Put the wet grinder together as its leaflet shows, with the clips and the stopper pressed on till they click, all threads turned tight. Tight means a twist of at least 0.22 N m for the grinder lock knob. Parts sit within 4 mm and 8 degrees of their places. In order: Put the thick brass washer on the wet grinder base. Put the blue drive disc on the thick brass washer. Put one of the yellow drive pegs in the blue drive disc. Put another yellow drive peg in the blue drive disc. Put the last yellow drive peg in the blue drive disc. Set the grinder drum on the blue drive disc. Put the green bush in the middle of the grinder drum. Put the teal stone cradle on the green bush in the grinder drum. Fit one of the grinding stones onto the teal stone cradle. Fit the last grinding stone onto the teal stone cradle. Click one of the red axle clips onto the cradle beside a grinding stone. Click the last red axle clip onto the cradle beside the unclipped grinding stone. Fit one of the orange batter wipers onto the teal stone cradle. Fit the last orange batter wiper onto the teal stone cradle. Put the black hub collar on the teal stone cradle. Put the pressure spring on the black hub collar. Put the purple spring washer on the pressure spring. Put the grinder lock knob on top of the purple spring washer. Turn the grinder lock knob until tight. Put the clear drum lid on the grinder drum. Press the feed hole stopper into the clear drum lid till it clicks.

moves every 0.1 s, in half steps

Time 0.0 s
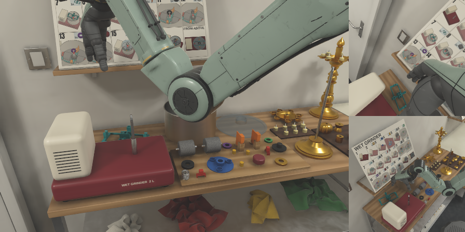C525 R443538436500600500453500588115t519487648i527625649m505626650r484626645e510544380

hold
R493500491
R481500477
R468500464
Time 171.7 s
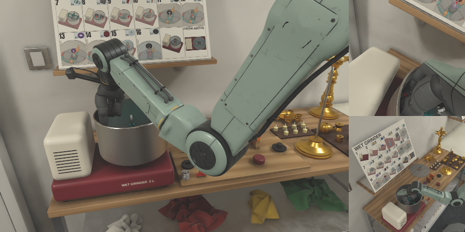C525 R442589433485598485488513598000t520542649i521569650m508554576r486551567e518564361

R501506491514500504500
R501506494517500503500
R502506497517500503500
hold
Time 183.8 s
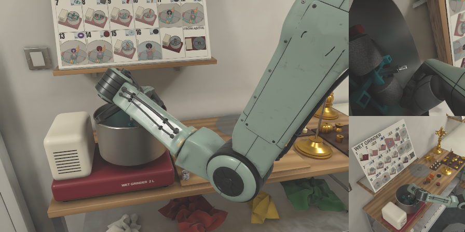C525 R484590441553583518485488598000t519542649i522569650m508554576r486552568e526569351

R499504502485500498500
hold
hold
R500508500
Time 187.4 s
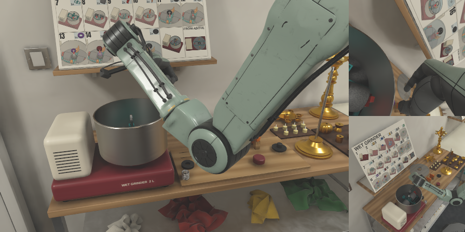C525 R494571446544590500517491598013t519533649i521579650m508552586r487549579e519564363

R590522528503534507500m500500503
R596530527503534507500
R596534527504534505500m499501502
R596538527504534505500
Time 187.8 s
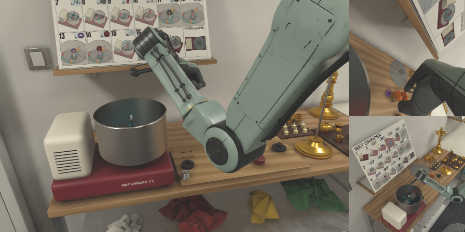C525 R515578452538592491543491590013t520533649i521579650m508552589r487549579e527566365

R597538525504532505500
R597538525505532503500m500500501
R594540526507534504500
R594540526507534504500
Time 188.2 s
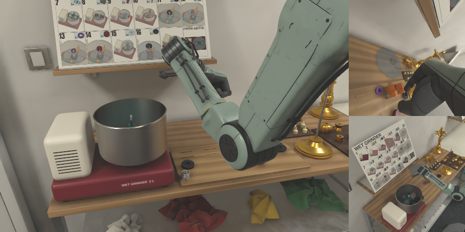C525 R536587457531594486565490575013t520533649i521579650m508552589r487549579e535567367

R593540523507534504500
R590540521507534504500
R585540521509534505500
R579538519509534505500
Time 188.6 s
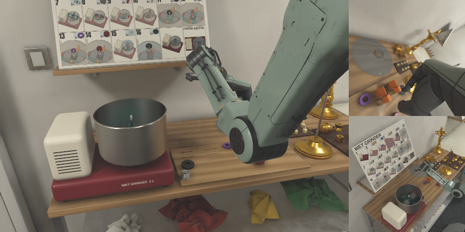C525 R556596462522596483583490554013t520533649i521579650m508552590r487549579e541566371

R574536516509534505500
R566536514509534505500
R560534513510534506500
R550532509510534506500
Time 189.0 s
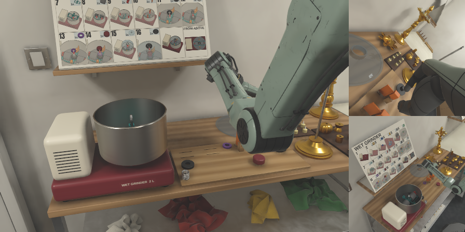C525 R570604465513598485595492529013t520533649i521579650m508552590r487549579e546564376

R542530504510532506500
R528524500510524503500
R516516500508516502500
R507508500503510502500
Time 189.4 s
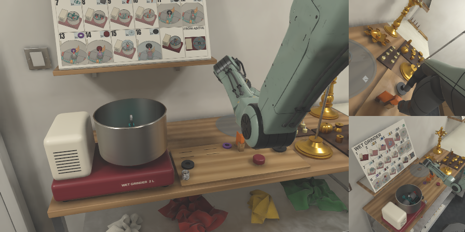C525 R576609466507599489599494512013t520533649i521579650m508552590r487549579e549563379

hold
hold
hold
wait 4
R500520500500498500500
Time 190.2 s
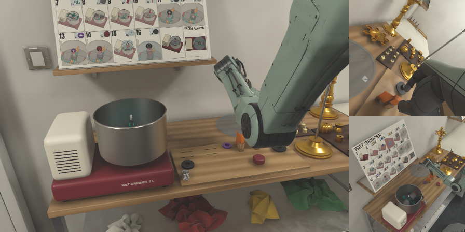C525 R576609466507599489599494512013t520533649i521579650m508552590r487549579e549563379

R500538500500496500500
R500538500
R500530500
R500518500
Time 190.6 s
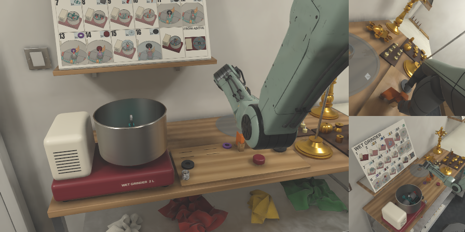C525 R576617466507599489599494513013t520533649i521579650m508552590r487549579e549563378

hold
hold
Rt500503500i500498500
Rt500506500i500495500
Ri500495500
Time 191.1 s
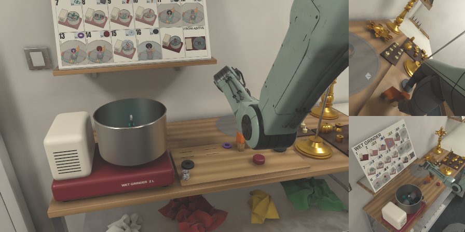C525 R576618466507599489599494513009t520536649i521577650m508552590r487549579e549563378

Rt500505500i500495500
Rt500505500i501495500
Rt500505500i501495500
Rt500503500i501494500
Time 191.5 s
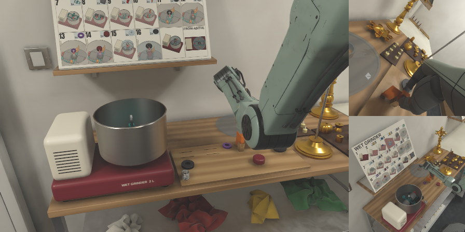C525 R576618466507599489599494513002t520541649i522572651m508552590r487549579e549563378

Rt501514495i502486495m500500498r500500499
Rt503528488i505473488m500500496r500500496
Rt505540481i507463480
R500496500t505538481i507464481m500500496r500500496
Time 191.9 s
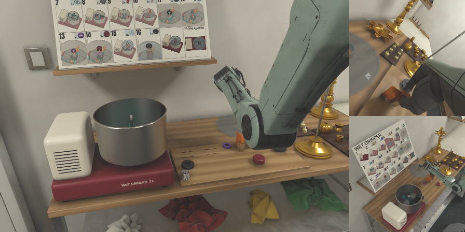C525 R576618466507599489599494513000t519543648i521569650m508553586r487549576e549563378

R500478500t506539482i508463481m500500496r500500497
R498458499500498500500m500500496r500500497
R491440492501492498500m500500496r500501497
R483426485501484498500
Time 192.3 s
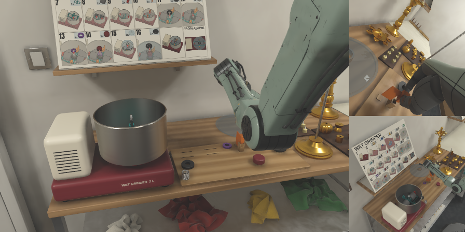C525 R575609465508599490598494516000t519544648i521569650m508553582r487549572e549564377

R477416477503474499500m500500496r500501497
R470410473503466499500
R467410469501462498500i508463480m500500497r500501497
R469412470501462498500m500501498
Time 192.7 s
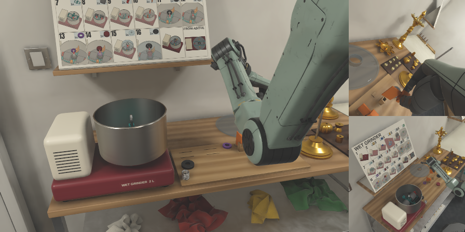C525 R569590460511599494592492539000t519544648i521569650m508553578r487550569e548568369

R465416472502464501500
R464424474502464501500
R463434476503462499500
R461446476503462499500
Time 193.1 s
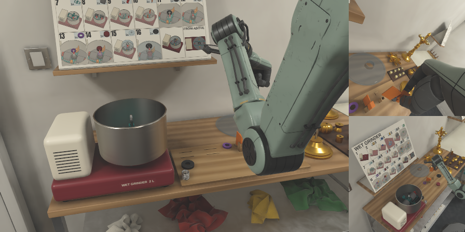C525 R561573454512599500577491563000t519544648i521569650m508554576r487551568e547569364

R459454478502464501500
R458458480502464501500
R457466482502464501500
R456472483502464501500
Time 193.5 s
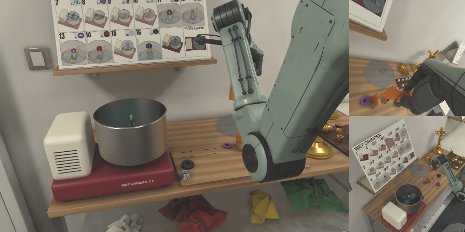C525 R552563450511599505556489582000t519544648i521569650m508554576r487551568e546570360

R456476483503464502500
R455480485502464504500
R454486484502462504500
R454490484502462504500
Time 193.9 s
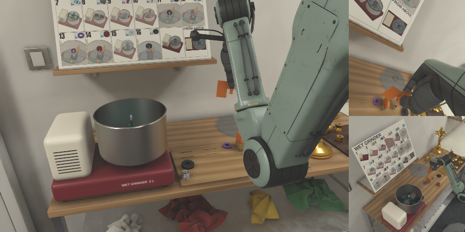C525 R542559447508599510531488594000t519544648i521569650m508554576r487551568e546571357

R454492487502464504500
R458492489502468504500
R472496492501480503500
hold
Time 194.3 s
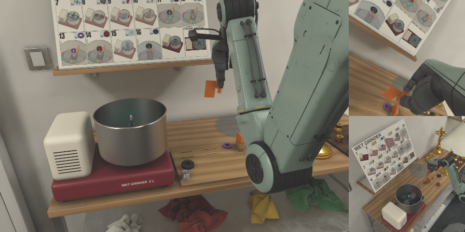C525 R533557444504599513509486599000t519544648i521569650m508554576r487551568e546572355

hold
R502500501500500500500
hold
R497500498500498500500
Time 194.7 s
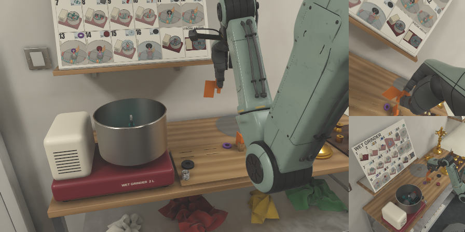C525 R533557444503599513508486599000t519544648i521569650m508554576r487551568e547572355

R480498495501484503500
R462496489501470503500
R454496487503464502500
R452494487502464504500
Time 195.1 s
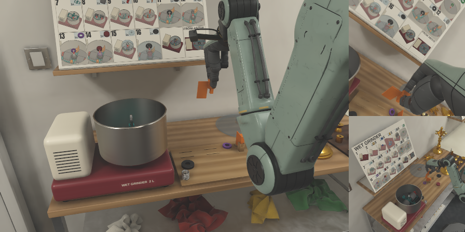C525 R525557442500599515490485598000t519544648i521569650m508554576r487551568e547572354

R452494487501464505500
R453494488501462505500
R453496488502462504500
R453494488500464504500
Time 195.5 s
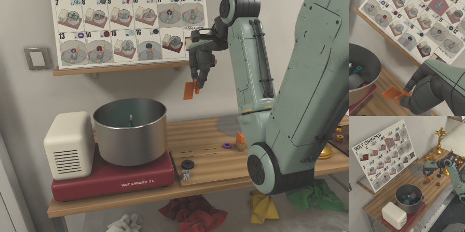C525 R514556440493599515463483591000t519544648i521569650m508554576r487551568e547572354

R453496488500464504500
R455500489501462505500
R453504488500462504500t507538482m500500499r500501499
R453506488500464504500
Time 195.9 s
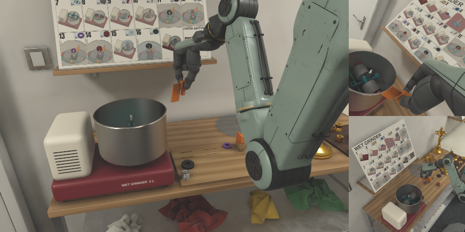C525 R504556437487598512439482577000t519544648i521569650m508554576r487551568e547571357

R453510488499464506500
R454514487499464506500
R454520487500464504500
R454524487498462503500
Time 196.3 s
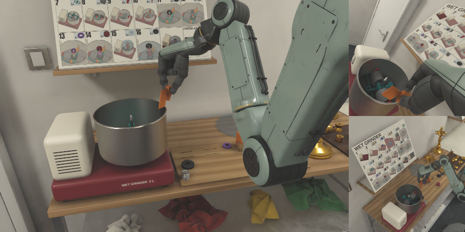C525 R493559434481598507420480557000t519544648i521569650m508554576r486552567e546571359

R454526487497462505500
R454530487497464505500
R455534485498464503500
R455538485500464504500
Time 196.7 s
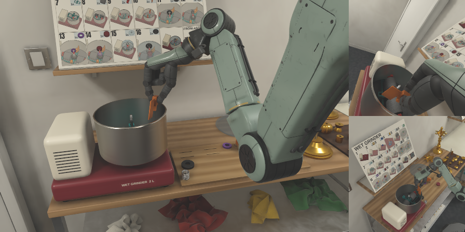C525 R483566430478598500408479532000t519544648i521569650m508554576r486552567e544570361

R455544485498464503500
R455546485498464503500
R457548486498464503500
R460550485498466503500
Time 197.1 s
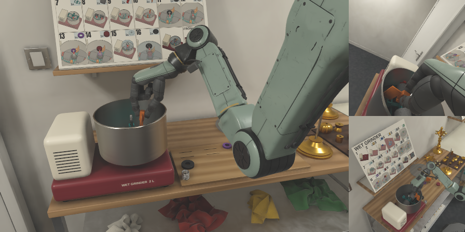C525 R472576426477597492403477505000t519544648i521569650m508554576r486552567e541569364

R468542488498474503500
R477530491499482502500
R490516494500490500500
hold
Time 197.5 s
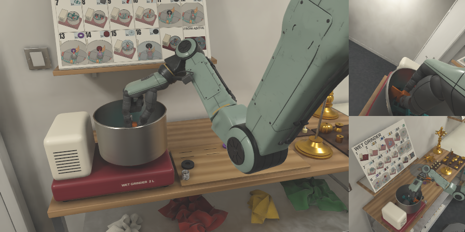C525 R467583424478597487403476491000t519544648i521569650m508554576r486552567e539568366

hold
hold
R500506500501500503500
R500514500500498504500
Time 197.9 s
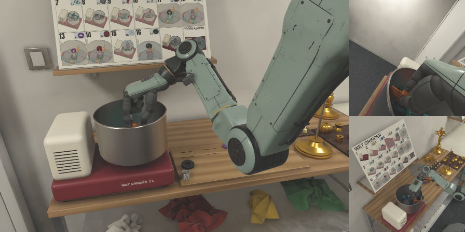C525 R467584424476596487404475490000t519544648i521569650m508554576r486552567e539568365

R500516500501498503500
R500512500
R500506500
hold
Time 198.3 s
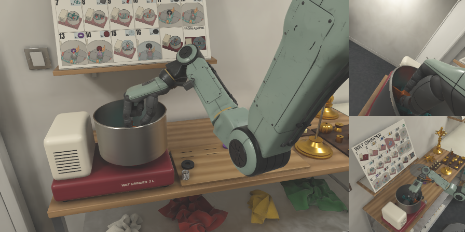C525 R467586424476596488404474489000t519544648i521569650m508554576r486552567e540569364

R502500504
R504500505
R504500505
R502500504
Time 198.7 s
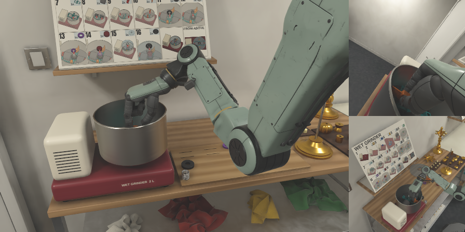C525 R468586425476596488404474489000t520544648i521569650m508554576r486552567e540568365

R498500499505498496500
R497502493511498493500
R494504490518498490500
R491504488519498488500t508538482i508463481
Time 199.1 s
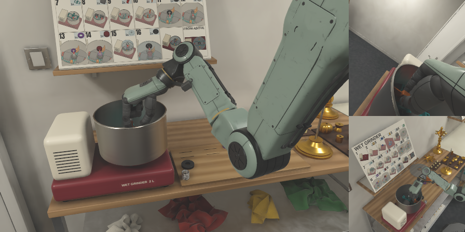C525 R467587424482598497403481486000t520544648i522569650m508554576r486552567e539569363

R491506488520498486500
R494508487521498489500
R496506491514498492500
R497506493508500495500
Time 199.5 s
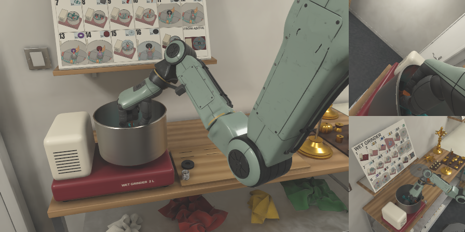C525 R466588422489599509402491483000t520543648i521569650m508554576r486552567e538570359

R498506496505500496500
R499506497504500498500
hold
hold
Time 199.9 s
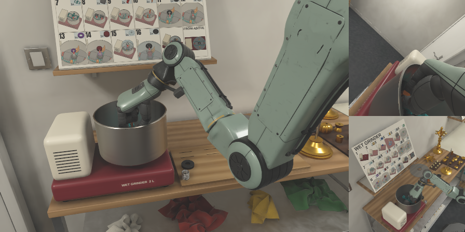C525 R466590422491599511402493483000t520543648i521569650m508554576r486552567e538570357

hold
Rt504520493i504480493
Rt500501500i500499500
Rt500499500i499500500
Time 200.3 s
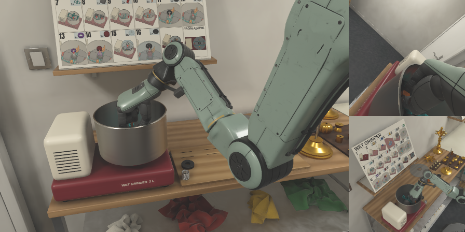C525 R466590422490599511402492483001t520542649i522571651m508554576r486552567e538570357

Ri499500500
Rt500500499i500500499
Rt500500499i500501499
Rt500496499i499504499m500500501r500500501
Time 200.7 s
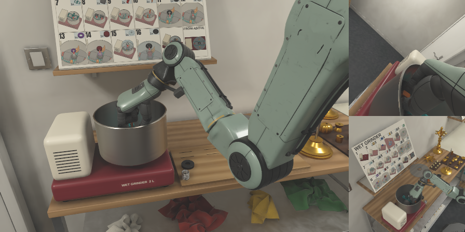C525 R466590422490599511402492483004t520540648i521572650m508554576r486552567e538570357

Rt500492500i499508500m500500502r500498506
Rt500493500m500499509r500497508
Rt500497500i500502500m500499506r500497508
R500488500m500499508r500499506
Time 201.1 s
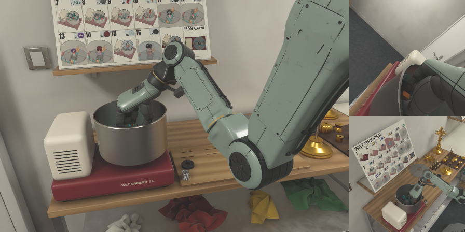C525 R466589422491599511402492483013t520534648i521579650m508553583r487548576e538570357

R500464500m500500506r500500504
R509442501504500500500m500500506r500500503
R526428499512498503500m500500503
R544424501516496505500i500501500
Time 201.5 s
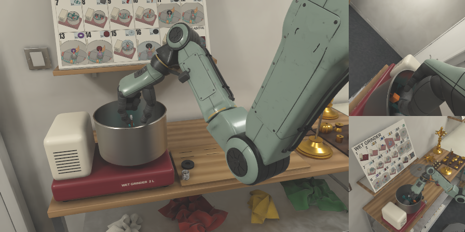C525 R470576422489598517402492482012t520534648i521578650m508552589r487548579e538570360

R555434505517496503500
R567454517513498501500
R578482533509502501500
R585504544
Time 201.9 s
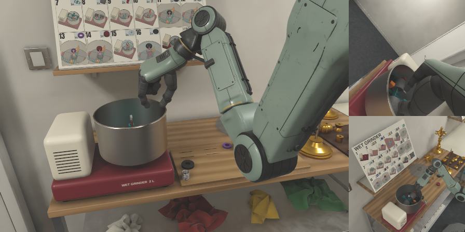C525 R486568428487595527402492480012t520534648i521579650m508552589r487548580e542570361

R587518550500502500500
R586526551498504499500
R584532550498506496500
R580534550498506496500
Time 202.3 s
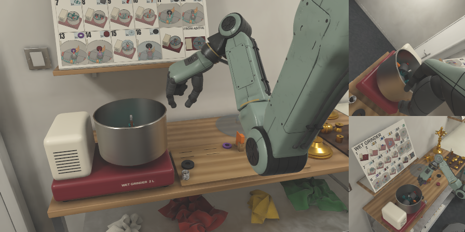C525 R505574439488596526402492483012t520534648i521579650m508552589r487548580e548569364

R579536552497504498500
R580540550497504498500
R578540549498504496500
R578540549498504496500
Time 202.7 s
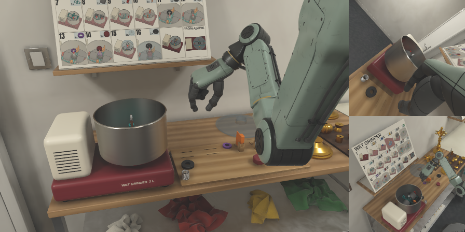C525 R522582450489597523401492486012t520534648i521579650m508552589r487548580e554568369

R577542546498504496500
R578544544498504496500
R578546544498504499500
R578548542
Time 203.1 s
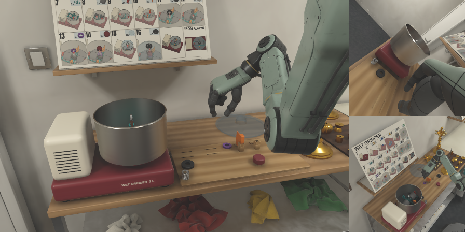C525 R540593460490597521401492489012t520534648i521579650m508552589r487548580e560565375

R578552537
R576554534
R573556530502500497500
R563552524504498498500
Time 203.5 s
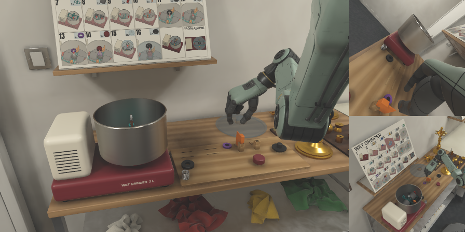C525 R557605467490597521401492489012t520534648i521579650m508552589r487548580e567561381

R546540513
R526524506504498498500
R509510501
hold
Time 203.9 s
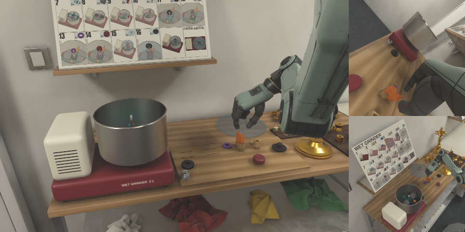C525 R562610469490597523401493487012t520534648i521579650m508552589r487548580e570559383

hold
R494508483
R491516469
R491524469
